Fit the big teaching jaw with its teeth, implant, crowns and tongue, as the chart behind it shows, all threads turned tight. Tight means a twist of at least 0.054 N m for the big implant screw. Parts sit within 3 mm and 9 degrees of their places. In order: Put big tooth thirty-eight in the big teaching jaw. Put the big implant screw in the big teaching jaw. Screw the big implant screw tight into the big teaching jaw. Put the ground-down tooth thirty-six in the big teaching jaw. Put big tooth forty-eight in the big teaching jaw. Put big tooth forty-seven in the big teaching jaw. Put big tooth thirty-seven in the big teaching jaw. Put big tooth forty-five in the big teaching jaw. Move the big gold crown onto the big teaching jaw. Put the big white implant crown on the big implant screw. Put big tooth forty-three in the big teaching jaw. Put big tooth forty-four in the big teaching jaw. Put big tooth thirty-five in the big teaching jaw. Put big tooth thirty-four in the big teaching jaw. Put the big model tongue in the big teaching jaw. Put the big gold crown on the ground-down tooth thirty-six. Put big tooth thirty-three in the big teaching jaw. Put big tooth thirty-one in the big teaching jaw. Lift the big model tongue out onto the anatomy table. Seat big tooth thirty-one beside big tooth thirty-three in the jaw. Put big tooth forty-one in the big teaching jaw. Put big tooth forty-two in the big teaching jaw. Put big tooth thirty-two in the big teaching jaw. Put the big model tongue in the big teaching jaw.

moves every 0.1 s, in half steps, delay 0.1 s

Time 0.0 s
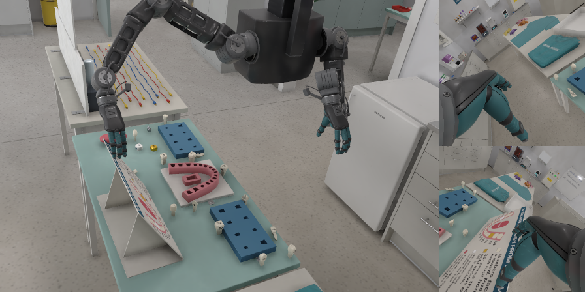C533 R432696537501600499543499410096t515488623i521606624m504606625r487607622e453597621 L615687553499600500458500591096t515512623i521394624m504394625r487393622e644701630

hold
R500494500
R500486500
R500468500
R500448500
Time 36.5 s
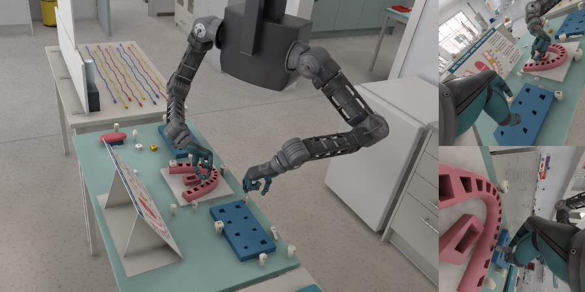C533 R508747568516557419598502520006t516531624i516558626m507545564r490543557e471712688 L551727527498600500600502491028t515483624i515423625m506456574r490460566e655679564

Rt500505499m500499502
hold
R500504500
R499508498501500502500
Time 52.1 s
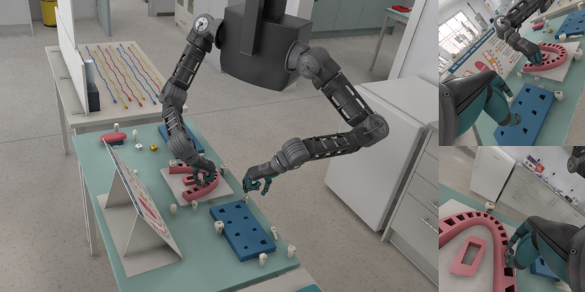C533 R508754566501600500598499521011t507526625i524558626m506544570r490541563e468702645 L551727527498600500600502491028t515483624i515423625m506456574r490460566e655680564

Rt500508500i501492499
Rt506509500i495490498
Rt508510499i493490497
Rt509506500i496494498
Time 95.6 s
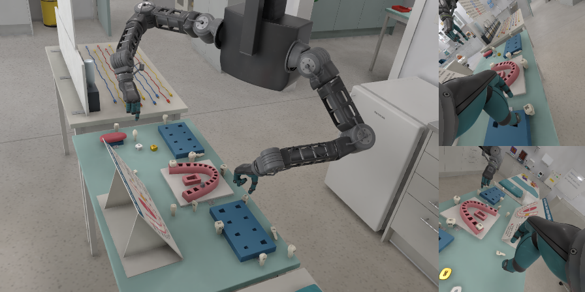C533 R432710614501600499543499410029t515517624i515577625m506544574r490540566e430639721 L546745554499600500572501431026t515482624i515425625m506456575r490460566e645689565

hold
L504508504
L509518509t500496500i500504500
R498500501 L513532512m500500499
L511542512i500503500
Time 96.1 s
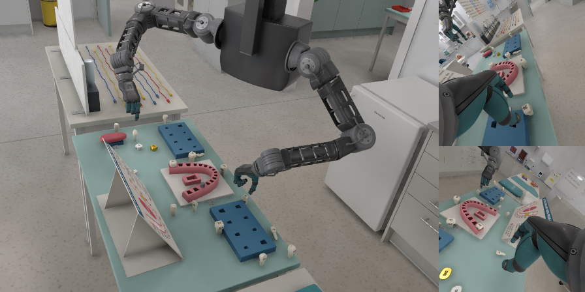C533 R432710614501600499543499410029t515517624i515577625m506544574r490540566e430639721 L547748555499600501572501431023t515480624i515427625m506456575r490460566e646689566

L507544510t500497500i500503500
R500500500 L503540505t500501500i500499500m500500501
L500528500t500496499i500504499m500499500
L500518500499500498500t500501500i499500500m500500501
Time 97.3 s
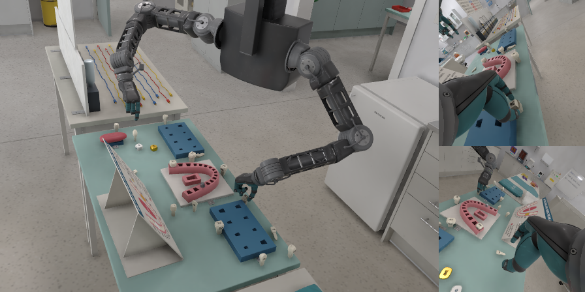C533 R432710614501600499543499410029t515517624i515577625m506544574r490540566e430639721 L548758556500600500572500431012t515472624i515435626m506457575r490460566e645692568

Lt500496500i501506500
Lt500499500i500503499
Lt500495499i501506498m500500498r500500499
Lt501493498i501507497m500500497r500500497
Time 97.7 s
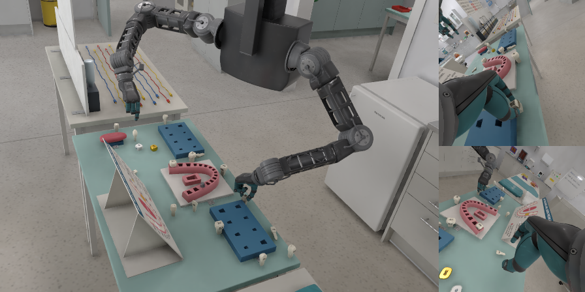C533 R432710614501600499543499410029t515517624i515577625m506544574r490540566e430639721 L548758556500600500572501431009t515471625i515438626m506457575r490460566e645692568

Lt500492498i501507498m500500497
Li501507498m500500497r500500497
Lt500492498i501507498m500500497r500500497
Lt501491498i501508498m500500497
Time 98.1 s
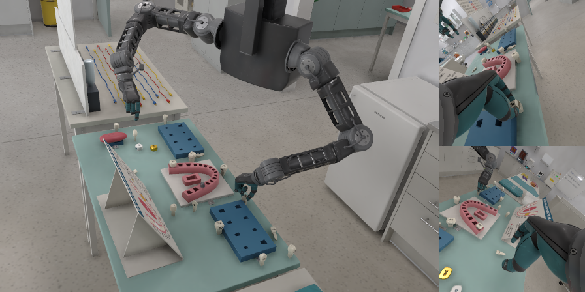C533 R432710614501600499543499410029t515517624i515577625m506544574r490540566e430639721 L548758556500600500572501431006t515469624i516441624m506456571r490460562e645692568

L500500500t501490497i501509498m500500497r500500497
L500490500
L500478500t501489497i501510497m500500497r500499497
L500452500
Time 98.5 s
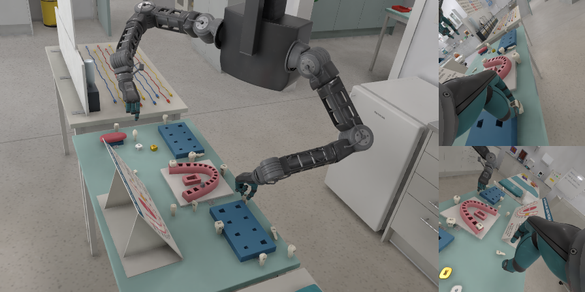C533 R432710614501600499543499410029t515517624i515577625m506544574r490540566e430639721 L548757556500600500573501431005t515469624i516441625m506456568r490460559e645692568

L499430498m500500497
L489422505500502500500m500500497r500499499
L476426519503506501500
L450444539503516501500
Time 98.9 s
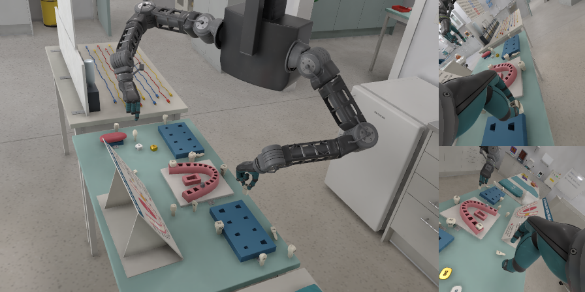C533 R432710614501600499543499410029t515517624i515577625m506544574r490540566e430639721 L546741558499600500571501430005t515469624i516441625m507456564r490458557e647688564

L429462554500524500500m500499499r500499499
L412482569500528500500
L402494576500532500500
L396500582500534500500
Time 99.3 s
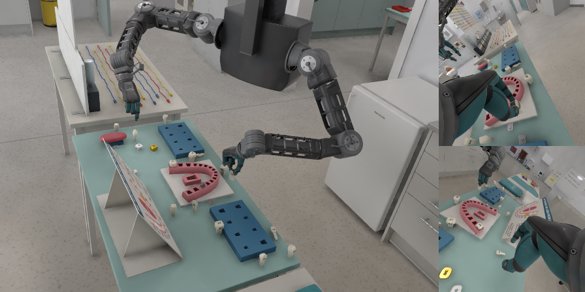C533 R432710614501600499543499410029t515517624i515577625m506544574r490540566e430639721 L529736571500600501556501417006t515469624i516441625m507455563r490457556e628697561

L392498584500536500500
L395500584500534500500e365530512
L399500580501534502500e369520519
L403504578501532502500
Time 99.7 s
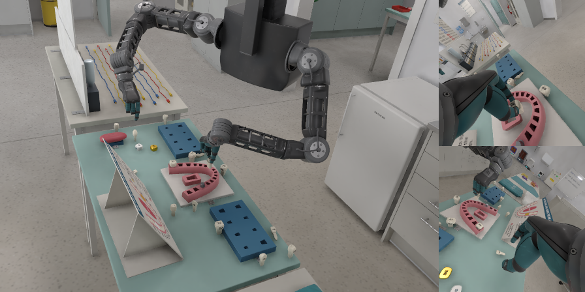C533 R432710614500600499543499410029t515517624i515577625m506544574r490540566e430639721 L509736587500600500536500407006t515469624i516441625m507455563r490457556e606703562

L409508573500530500500
L430516556500524500500
L452526538501516502500
L478536518499508503500
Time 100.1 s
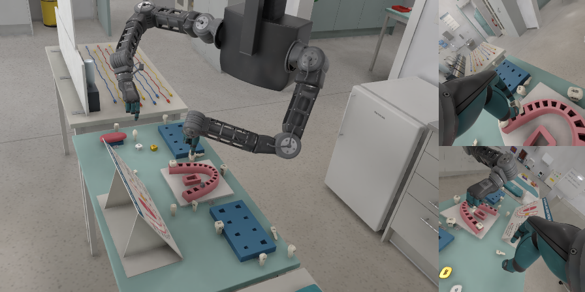C533 R431710614500600499543499410029t515517624i515577625m506544574r490540566e430639721 L491739601500600501515501401006t515469624i516441625m507455563r490457556e579703567

L493538508
L499530503500500500500
L500518500
L500508500
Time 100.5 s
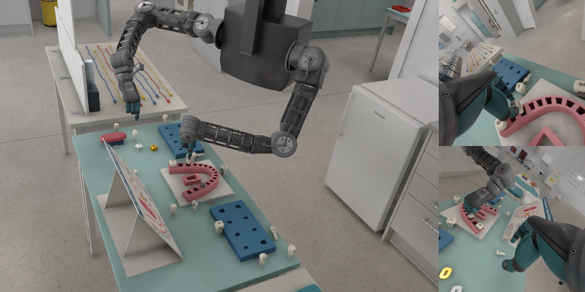C533 R432710614501600499543499410029t515517624i515577625m506544574r490540566e430639721 L490745602500600501514501401006t515469624i516441625m507455563r490457556e578704569

hold
hold
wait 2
L500504500498502501500
L499508498
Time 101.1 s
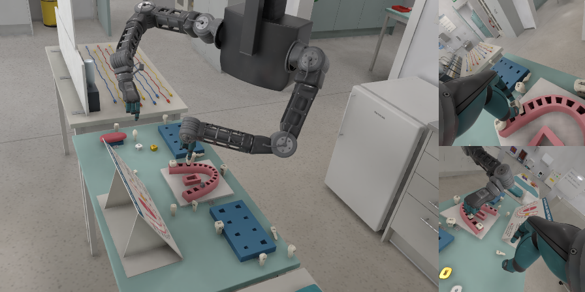C533 R432710614501600499543499410029t515517624i515577625m506544574r490540566e430639721 L490746602500600500514500401006t515469624i516441625m507455563r490457556e578704569

L499510498
L500510500
L501510502
L499510503
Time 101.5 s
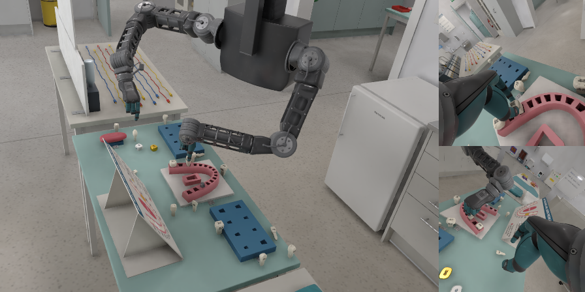C533 R432710614501600499543499410029t515517624i515577625m506544574r490540566e430639721 L490748602499600500513500401006t515469624i516441625m507455563r490457556e578704569

L498510501
L500510500
L500510500
L500510500
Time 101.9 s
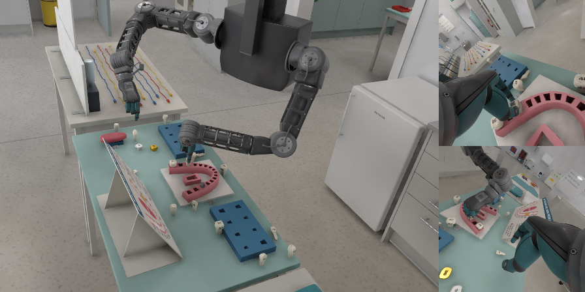C533 R432710614501600499543499410029t515517624i515577625m506544574r490540566e430639721 L490750602499600500513500401006t515469624i516441625m507455563r490457556e578704570

L500510500
L500510500
L500510500
L500510500
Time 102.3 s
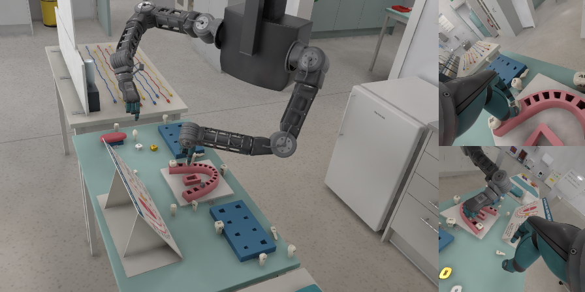C533 R432710614501600499543499410029t515517624i515577625m506544574r490540566e430639721 L490752602499600500513500401006t515469624i516441625m507455563r490457556e578705570

L500510500
L500510500
L500510500
L500510500
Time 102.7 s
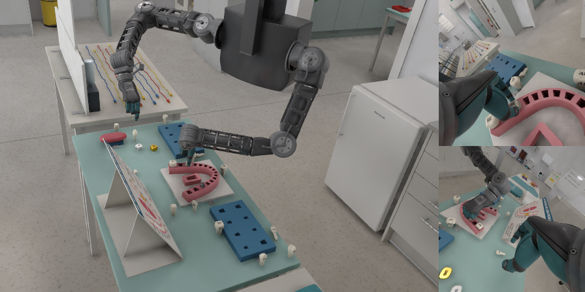C533 R432710614501600499543499410029t515517624i515577625m506544574r490540566e430639721 L490754602499600500513500401006t515469624i516442625m507455563r490457556e578705571

L500500500
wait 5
Lt501492498i501508497
Lt500497499i500503499
Lt500501500i500499500
